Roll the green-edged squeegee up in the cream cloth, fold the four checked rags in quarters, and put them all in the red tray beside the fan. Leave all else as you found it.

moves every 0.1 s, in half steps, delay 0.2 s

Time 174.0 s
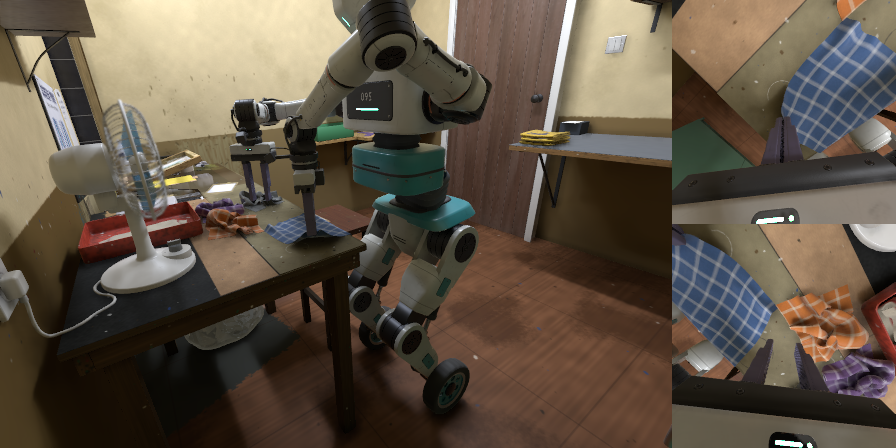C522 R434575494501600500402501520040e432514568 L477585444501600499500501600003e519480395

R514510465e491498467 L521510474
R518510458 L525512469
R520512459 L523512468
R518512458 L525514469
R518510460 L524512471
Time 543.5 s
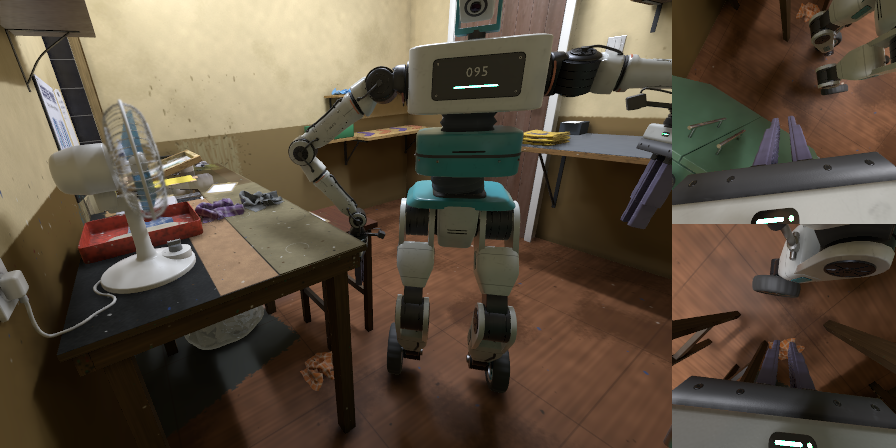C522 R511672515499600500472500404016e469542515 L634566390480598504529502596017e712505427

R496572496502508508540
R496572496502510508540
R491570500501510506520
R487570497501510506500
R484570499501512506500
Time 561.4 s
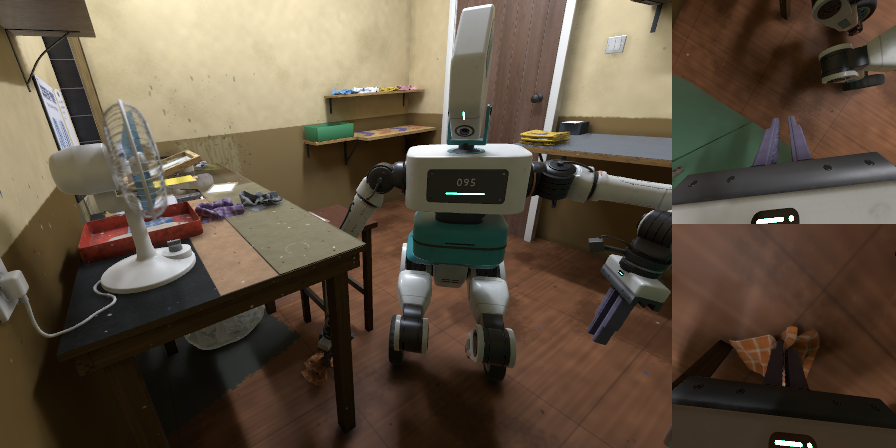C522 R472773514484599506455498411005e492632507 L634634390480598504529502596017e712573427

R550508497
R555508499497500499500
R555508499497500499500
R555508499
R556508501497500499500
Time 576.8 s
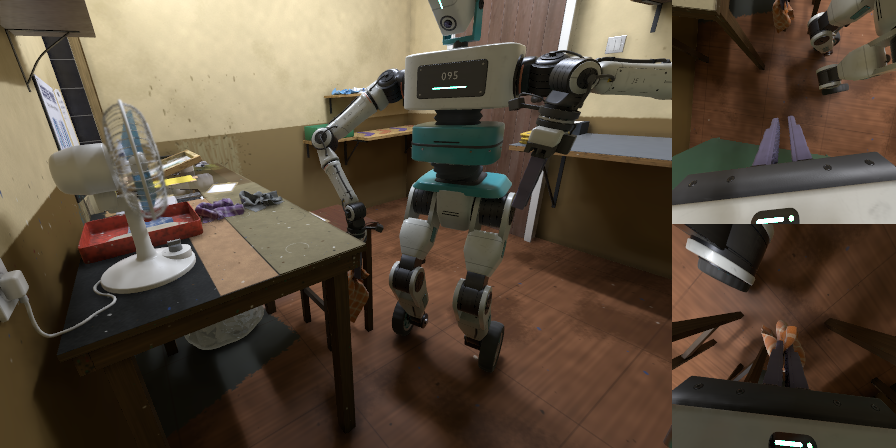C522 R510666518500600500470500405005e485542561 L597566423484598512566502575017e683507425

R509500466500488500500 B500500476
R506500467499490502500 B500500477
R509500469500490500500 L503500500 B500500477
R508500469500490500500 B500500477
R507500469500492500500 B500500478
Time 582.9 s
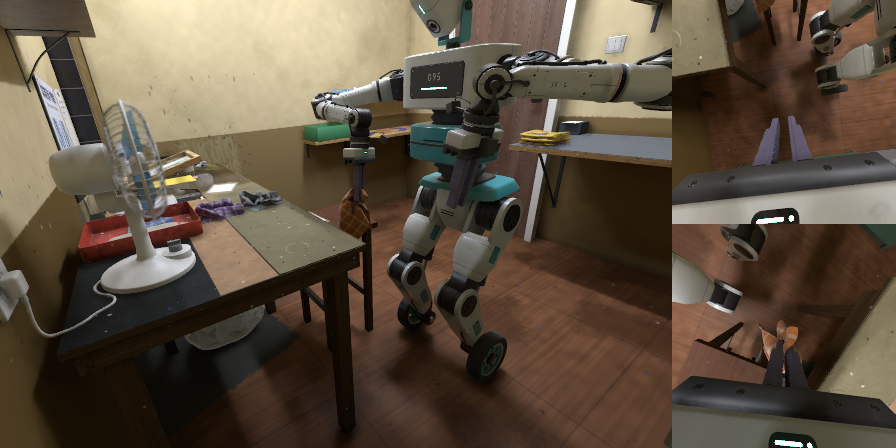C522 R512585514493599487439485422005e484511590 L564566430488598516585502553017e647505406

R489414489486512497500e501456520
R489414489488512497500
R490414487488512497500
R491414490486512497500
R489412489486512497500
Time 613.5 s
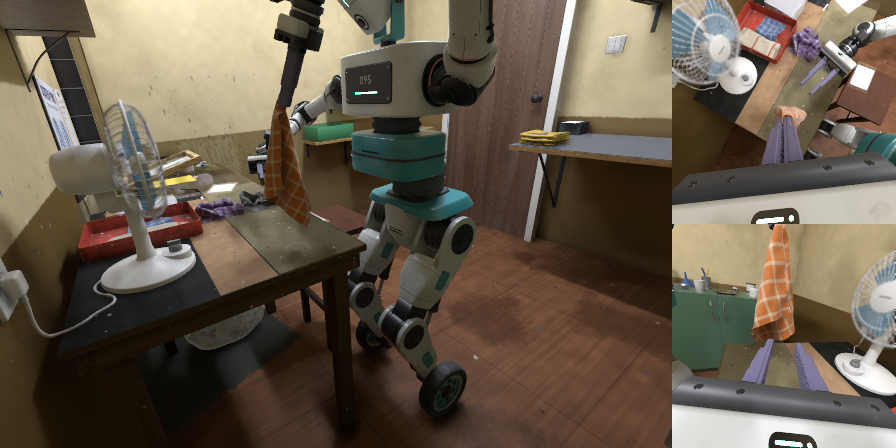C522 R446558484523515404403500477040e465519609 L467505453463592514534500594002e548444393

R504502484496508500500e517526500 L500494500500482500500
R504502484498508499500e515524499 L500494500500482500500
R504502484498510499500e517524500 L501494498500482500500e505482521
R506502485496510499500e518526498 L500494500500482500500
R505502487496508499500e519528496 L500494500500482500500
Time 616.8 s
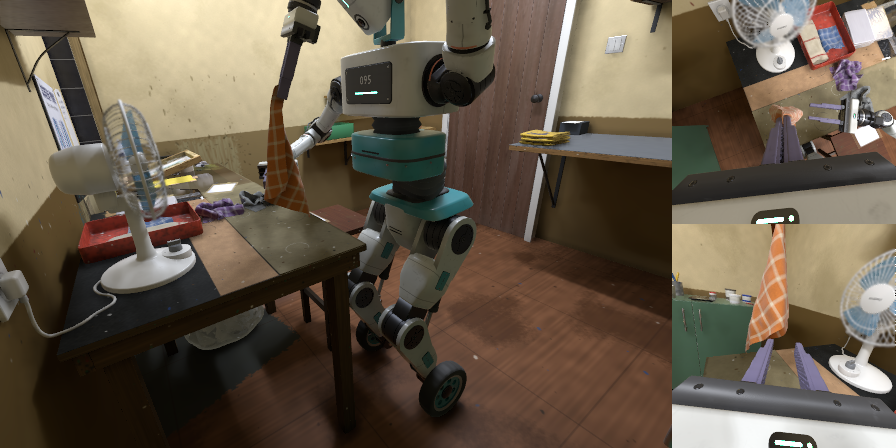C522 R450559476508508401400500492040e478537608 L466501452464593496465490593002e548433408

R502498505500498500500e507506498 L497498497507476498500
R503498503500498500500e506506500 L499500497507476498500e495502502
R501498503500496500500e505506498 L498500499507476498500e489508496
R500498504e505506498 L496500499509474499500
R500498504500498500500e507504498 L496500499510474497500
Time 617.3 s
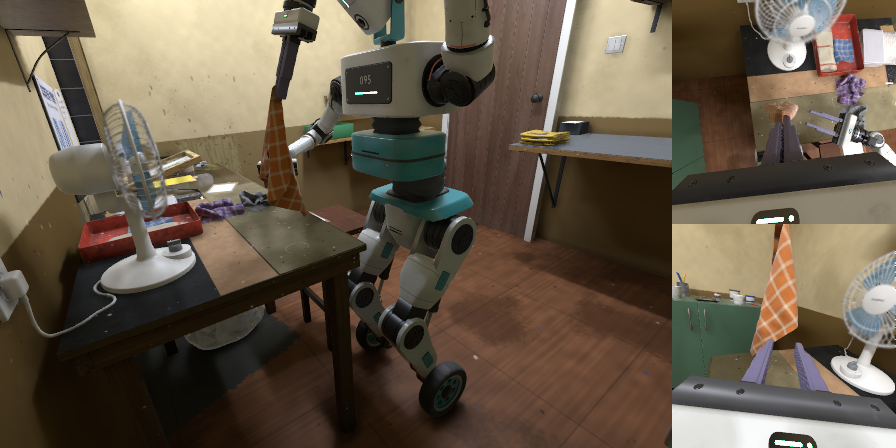C522 R450558477510508401401500490040e480538608 L465501451467594495444485582002e547432410

R504498506500496500500 L496500499508476497500
R502498505 L497500497507476498500
R500498504500498500500 L497500497507476498500
R503496503500496500500 L496500499507476498500e491504501
R504498501 L496500499507476498500e487510495
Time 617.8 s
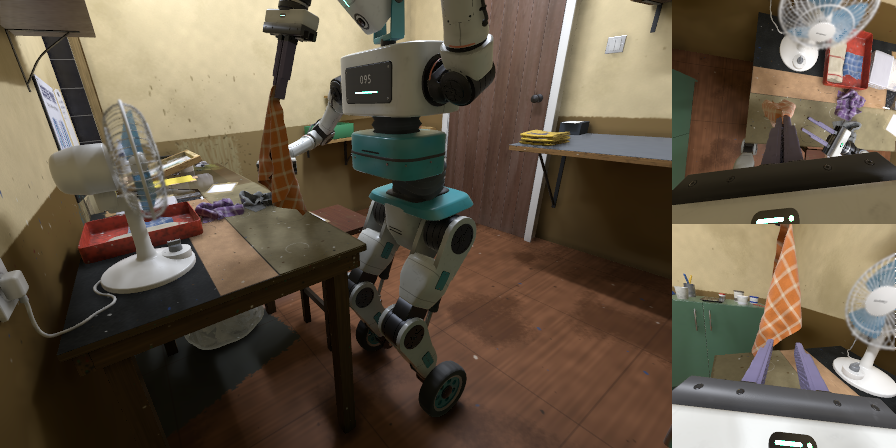C522 R450558479513508401401500487040e481539608 L464501451470595495426481565002e545432411

R502498501500498500500 L496500499506476500500
R504498501500496500500 L496500499506474500500
R503496503 L496500500505474498500
R503498503500498500500 L496500499505476498500
R504498501500496500500 L496500499507476498500
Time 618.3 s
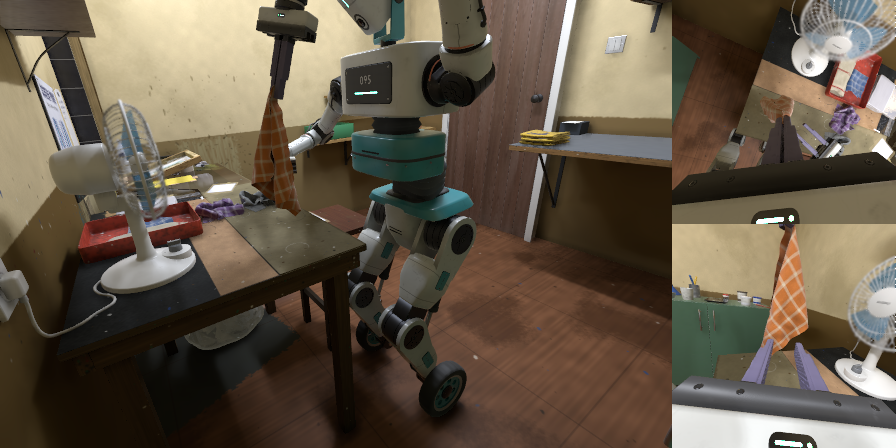C522 R451557479516508402401500484040e480538608 L463501450472596494413478544002e543433412

R504498501 L496500499506476500500e492504499
R502498501500498500500 L496500499506476500500e487508495
R504498501500498500500 L496500499507474498500
R504496501500496500500 L496500499507474498500
R503496503 L496500500505476498500
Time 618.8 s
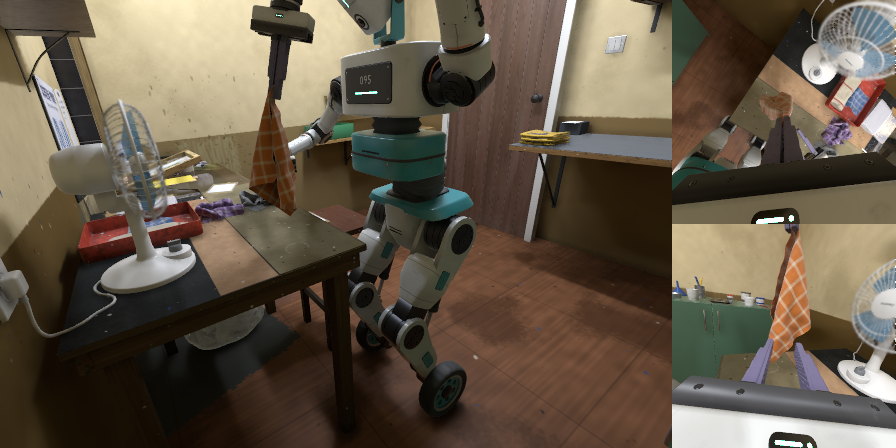C522 R452556480519508402402500481040e480538608 L462501450475597494405477522002e541433413

R501498503500498500500 L496500500505476498500
R504498501500496500500 L496500499507474498500
R504498501 L496500499506474500500e493504497
R504498501500498500500 L498500499504476500500e488510491
R503498503500498500500 L496500499505476498500
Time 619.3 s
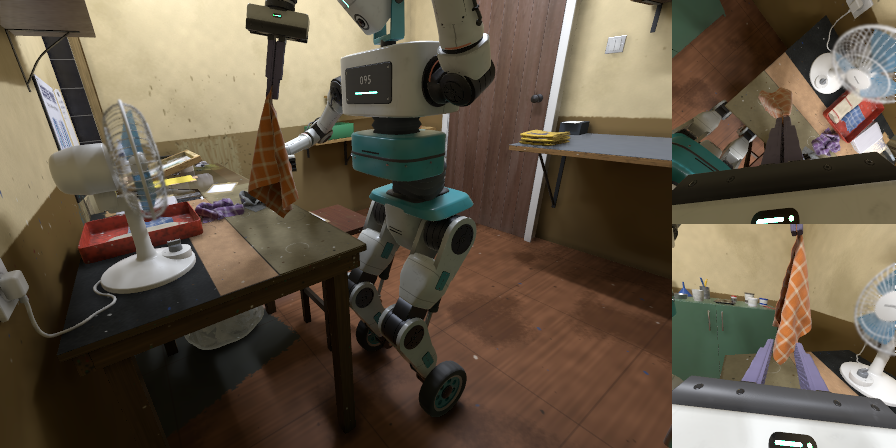C522 R453556480522508403402499478040e479537608 L461501450479598494402478497002e539433415

R501498503500498500500 L496498499505482498500
R502498501 L498500499504488500500
L500500500502492501500
R500500500
hold
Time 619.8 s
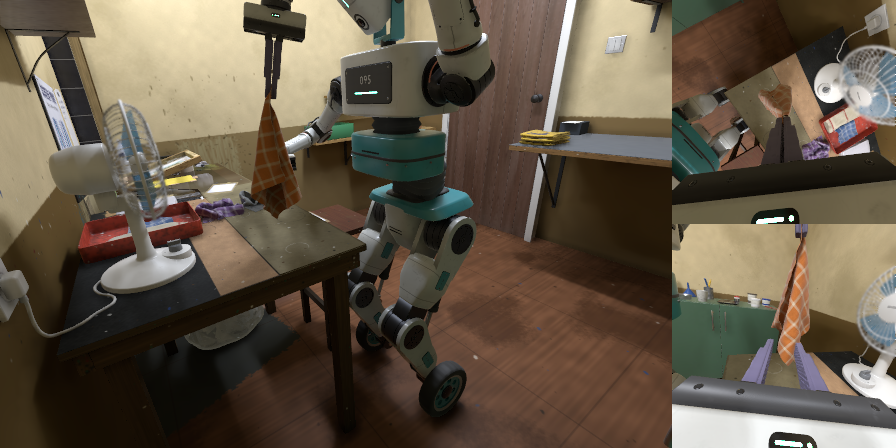C522 R454555481523508403403499476040e479537608 L460501450481598495405480478002e537434414

hold
hold
hold
hold
hold
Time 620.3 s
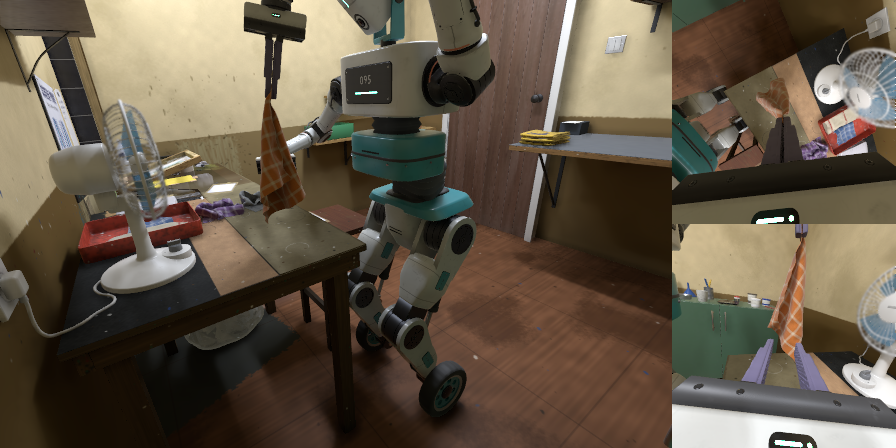C522 R454555481523508403403499476040e479537608 L460501450481598495405480476002e537434415

hold
hold
hold
hold
hold
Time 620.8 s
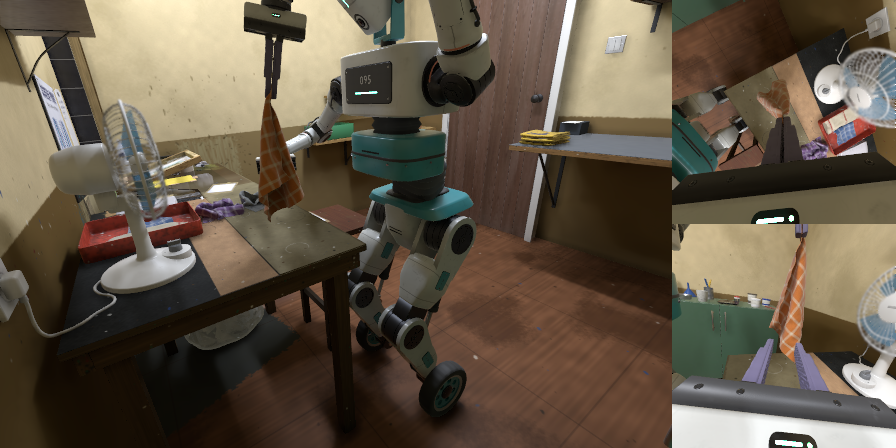C522 R454555481523508403403499477040e479537608 L460501450481598495405480476002e537434415

hold
hold
hold
hold
hold
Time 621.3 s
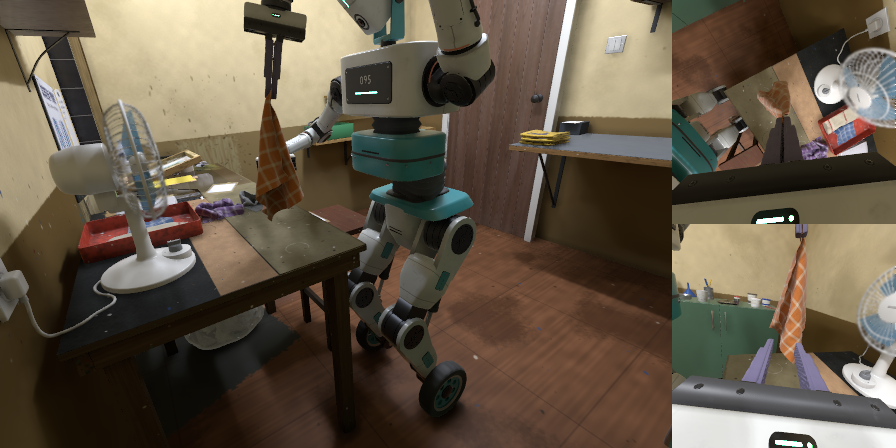C522 R454555481523508403403499477040e479537608 L460501450481598495405480476002e537434415

hold
hold
hold
R501500492498492499495
R501500481498486499500
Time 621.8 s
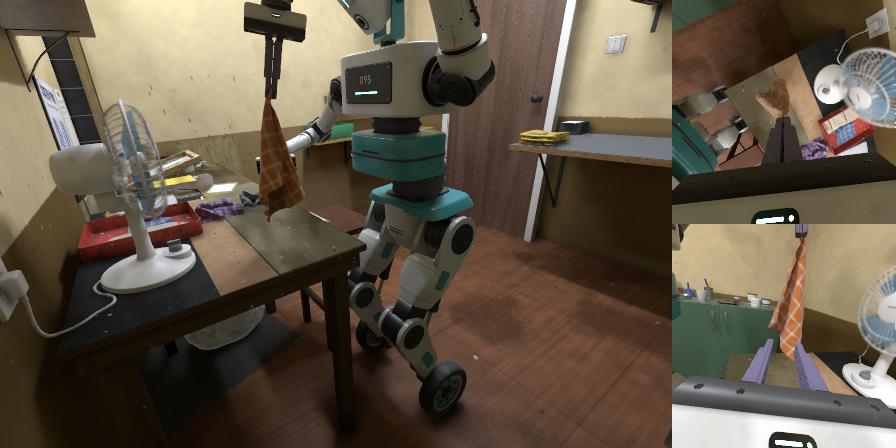C522 R454555481523508403403499477040e479537608 L460501450481598495405480476002e537434415

R502498471498480499500
R502500467496474499500
R503500465497472497500
R503500465499474497495
R509500465498478499500
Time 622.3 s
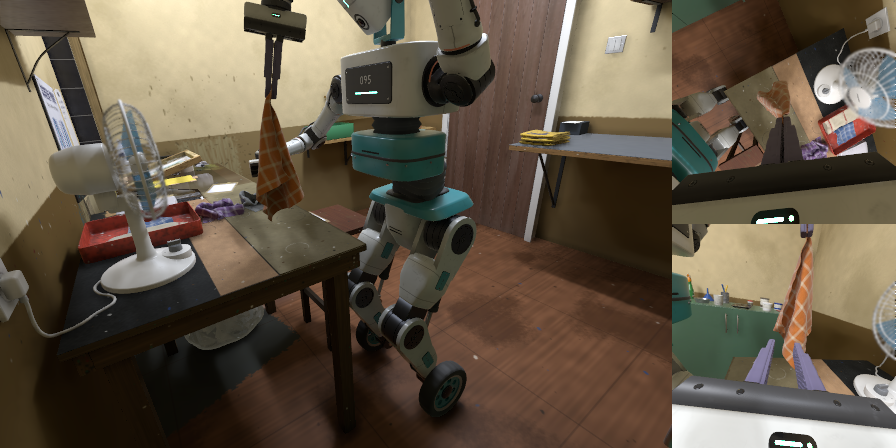C522 R454555475538505408407500462035e471543599 L460501450481598495405480476002e537434415

R515500465500480500496e469514447
R517500466500484500500e472510455
R519500467500486500500
R521500467500486500500
R520500469500488500500
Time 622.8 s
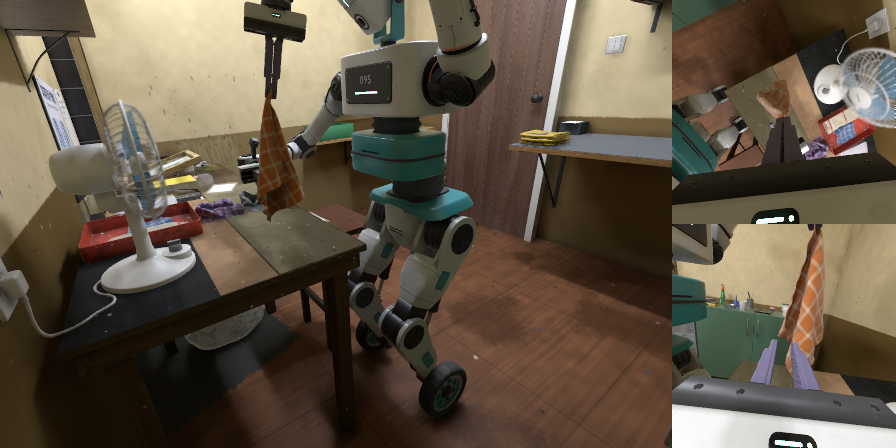C522 R457555465557503418418500443026e461549583 L460501450481598495405480476002e537434415

R516500476500490500500
R511500483500494500500
hold
R501500498500500500500
R500500500
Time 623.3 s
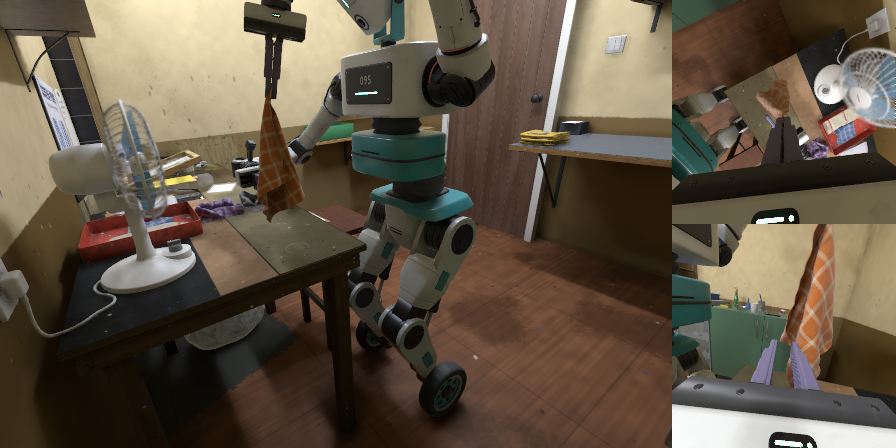C522 R462555458565503424424500435026e458552573 L460501450481598495405480476002e537434415

hold
hold
hold
hold
hold
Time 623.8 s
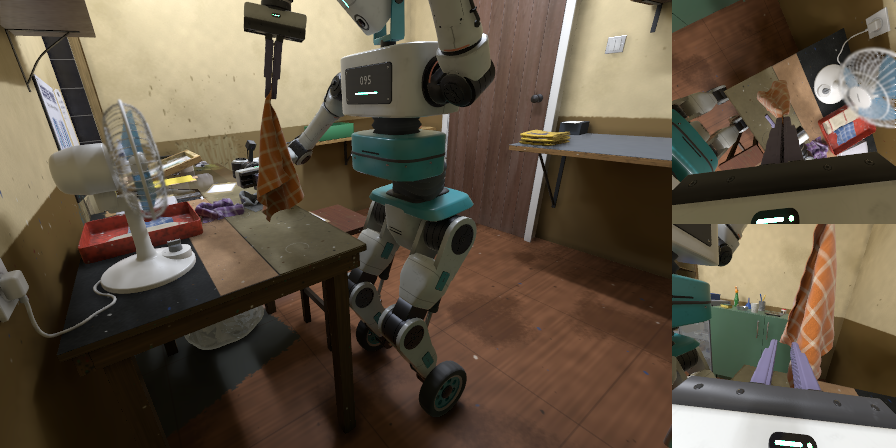C522 R462555458565503424424500435026e458552572 L460501450481598495405480476002e537434415

hold
hold
hold
hold
hold
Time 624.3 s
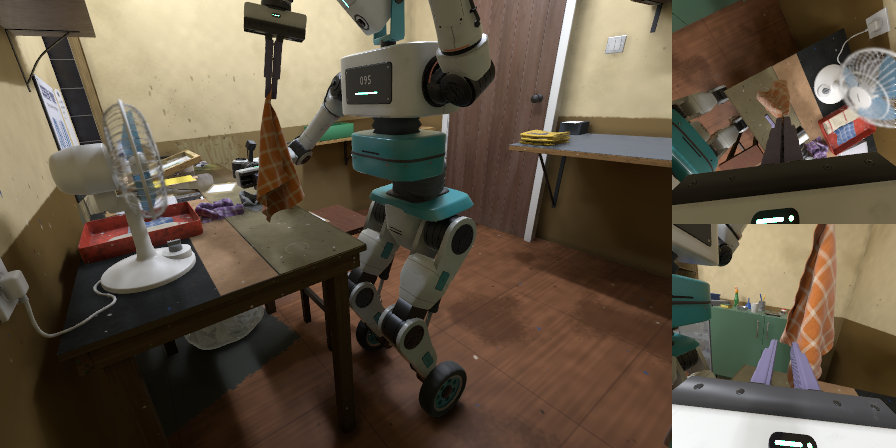C522 R462555458565503424424500435026e458552572 L460501450481598495405480476002e537434415

hold
R501500496500500500508
R502500490
R504500484
R507498481
R510498480
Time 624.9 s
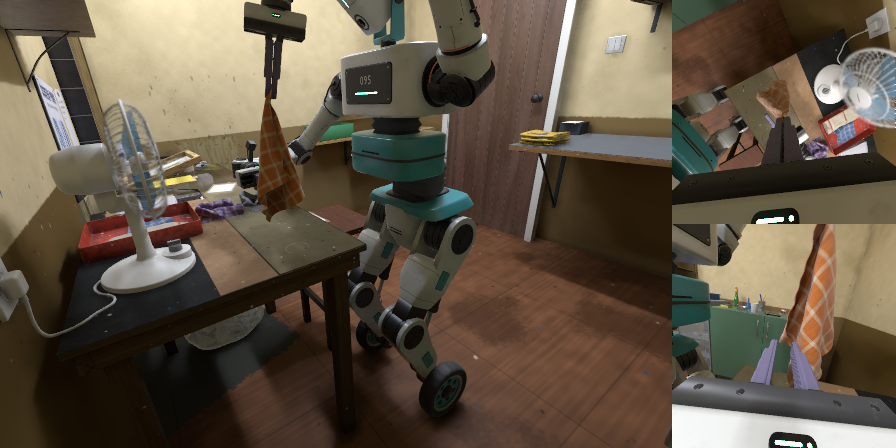C522 R462555457565503424424500435026e458552572 L460501450481598495405480476002e537434415

R510498480
R511500483
R511502483
R509500486
R505500491
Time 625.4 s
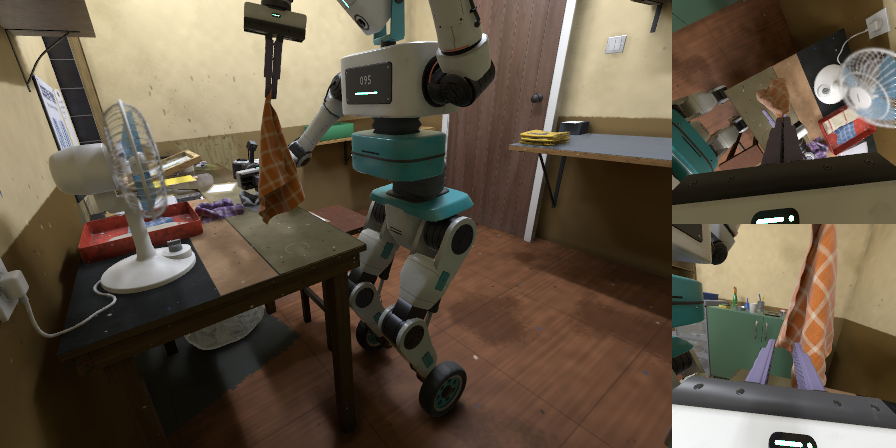C522 R464555452565503424424500435034e458554568 L460501450481598495405480476002e537434415

hold
R501500498
hold
hold
hold
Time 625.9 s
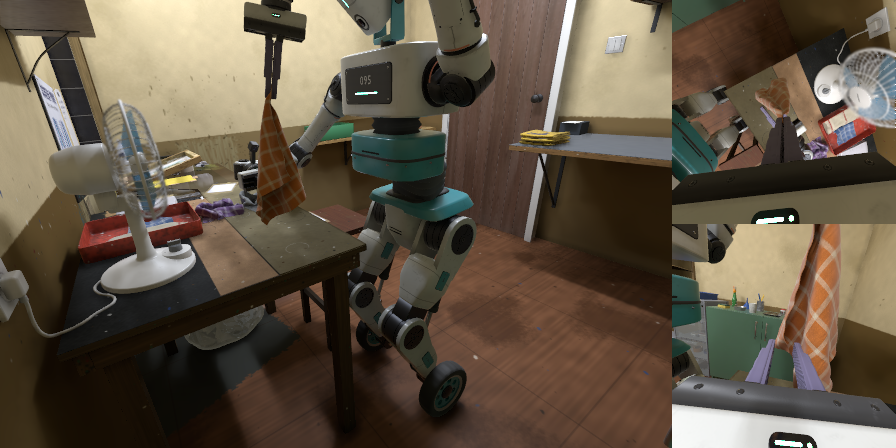C522 R466555449565503424424500435034e458554566 L460501450481598495405480476002e537434415

hold
hold
hold
hold
hold
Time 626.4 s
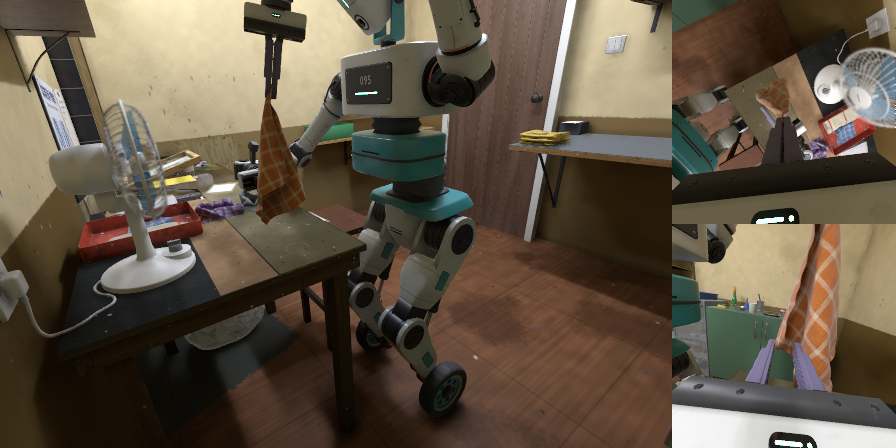C522 R466555449565503424424500435034e458554566 L460501450481598495405480476002e537434415

hold
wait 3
R506500496500494500500
R512500490500488500500
R516500487500484500500
R516502487500486500500e486494465
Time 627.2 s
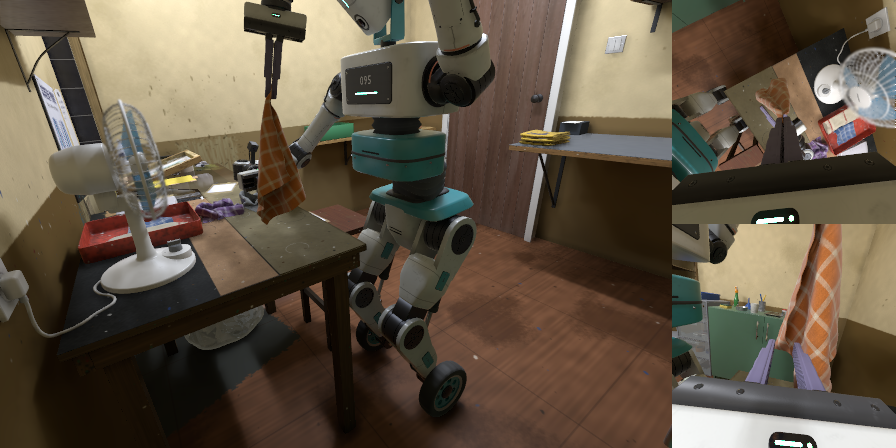C522 R467555449567503426426500433034e458554565 L460501450481598495405480476002e537434415

R514500486500486500500
R512500490500488500500
R509500493500492500500
hold
R500500500
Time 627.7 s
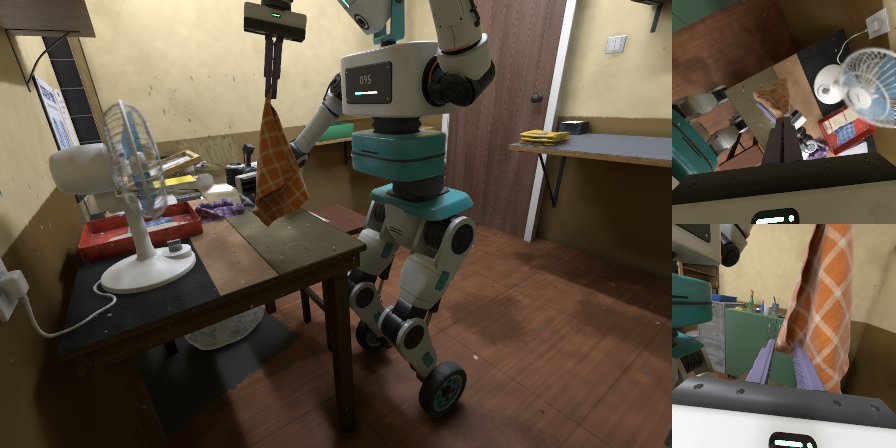C522 R470555445576503435435500424034e454554556 L460501450481598495405480476002e537434415

hold
hold
hold
hold
hold
hold
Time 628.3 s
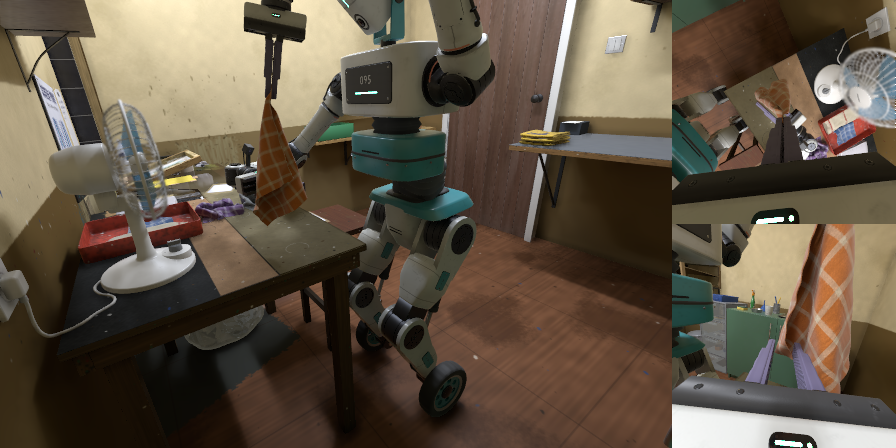C522 R471555445577503436436500423034e454553555 L460501450481598495405480476002e537434415

R500500500500500500495
hold
hold
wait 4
R500500500500500500495
hold
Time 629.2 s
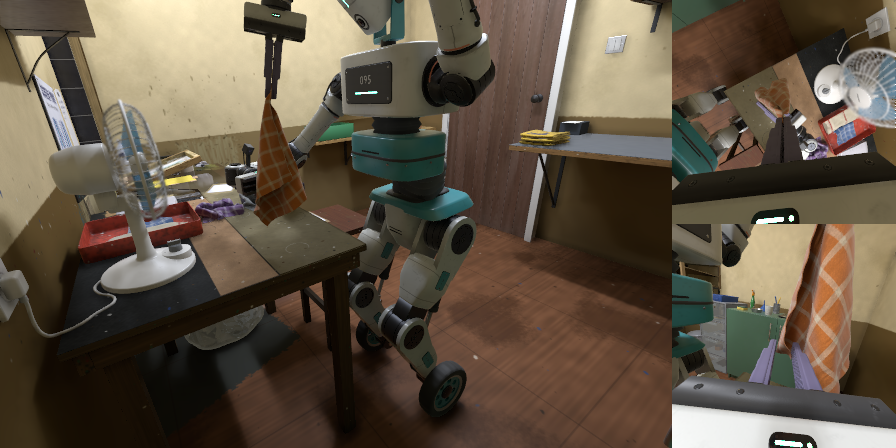C522 R471555445577503436436500423029e454553555 L460501450481598495405480476002e537434415

R500500500500500500495
hold
R500500500500500500495
hold
R500500500500500500496
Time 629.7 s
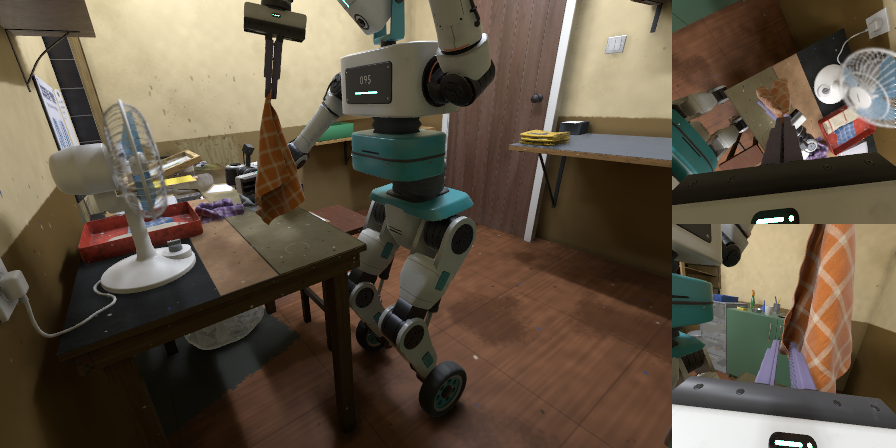C522 R471555445577503436436500423019e454553555 L460501450481598495405480476002e537434415

hold
R500500500500500500497
hold
R500500500500500500497
hold
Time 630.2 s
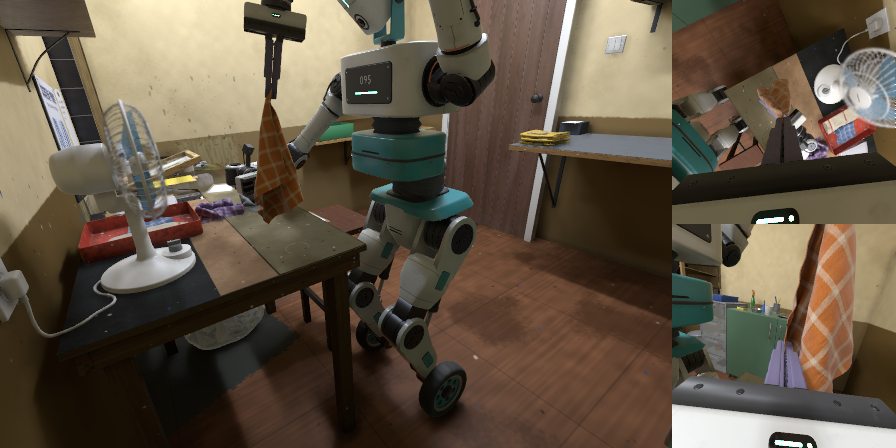C522 R471555445577503436436500423003e454553555 L460501450481598495405480476002e537434415

hold
R500500500500500500504
hold
hold
hold
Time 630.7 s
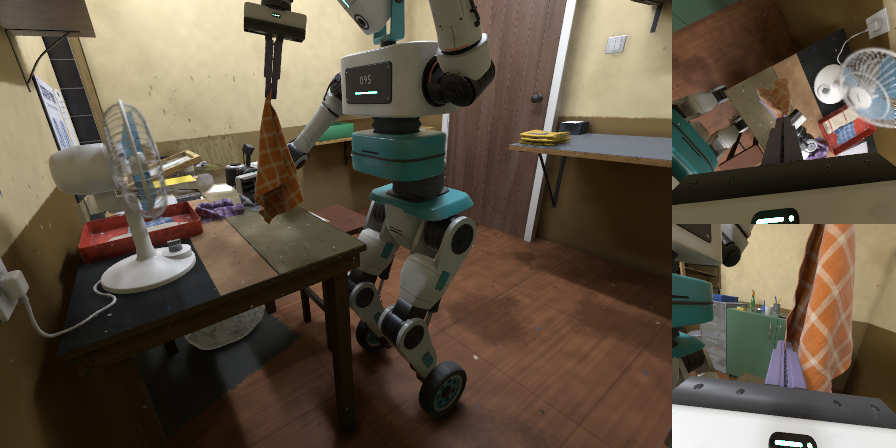C522 R471555445577503436436500423002e454553555 L460501450481598495405480476002e537434415

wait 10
R494498511503502503500 L503502499506498502500
R486496520508506507500 L507504498512496502500
R480494531513508511500 L512508496518492504500
R474494540514510514500 L513508494522490504500
R473492543513510516500 L514508492522490504500
R473492543513510516500 L514508492522490504500
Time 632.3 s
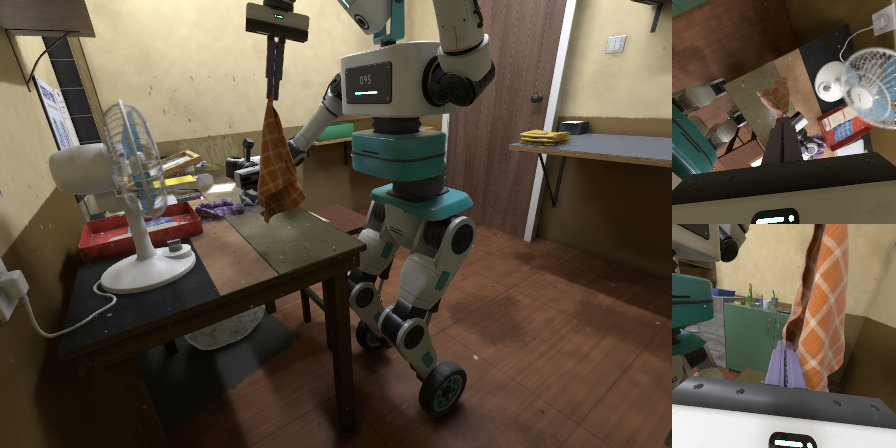C522 R468554449574510433433501426002e453551561 L461502449479598502406480472002e540435410

R471492543516510515500e486458555 L515508493522490504500
R471492543516510515500e487454553 L515508493522490504500
R475490544516508515500 L515510493522492504500
R478488541516508515500 L515512495522492504500e536522460
R484486537518508515500 L519518496522494504500e536524462
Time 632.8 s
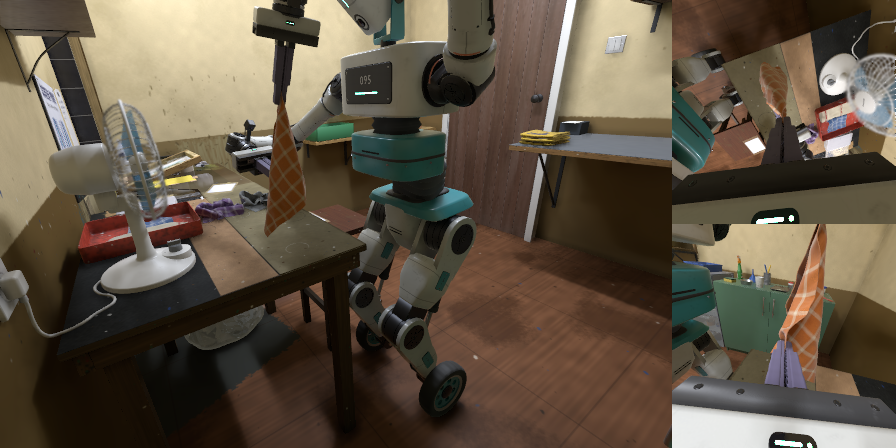C522 R460552461563531429425501433002e449540577 L465504447474594520410484459002e549440397

R491482535520506516500 L520522497520498503500
R493482536520504514500 L522524498520498503500
R493482536518504513500 L522524500521498501500
R493480536518504513500 L522524500519498501500
R493480536520504514500 L520522499519498501500
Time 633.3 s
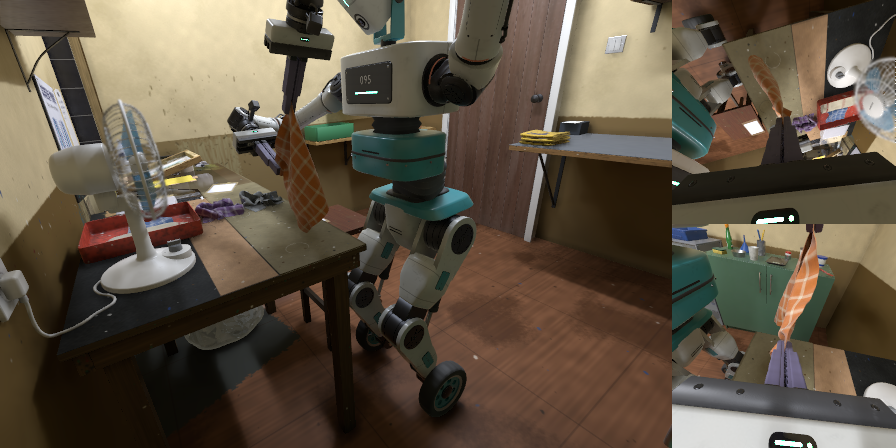C522 R456548472553551432421501439002e447528586 L470509446469587537413489452002e558448386

R493480536520504514500 L520522497520498503500
R491480535520504516500 L522524498520498503500
R493480536520504516500 L522524498519498501500
R495482535521504512500 L522522500518500503500
R507484533523500507500 L525520507514506503500
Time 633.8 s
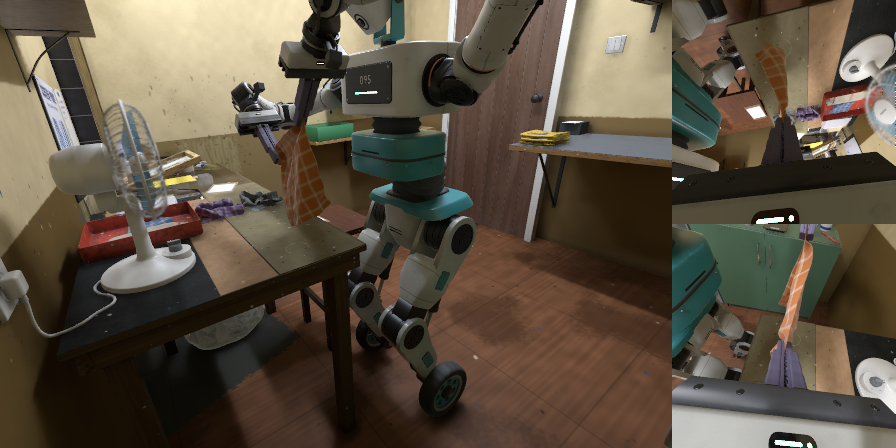C522 R454542482541570442418500442002e446519590 L476516446466578553414497449002e566460377

R518484530525498503500 L529518513510512502500
R520486531525496501500 L530518516508514501500
R522486532525496501500 L532518516507514503500
R522486532525496501500 L533516515507514503500e515520493
R522484532525496501500 L533516515507514503500
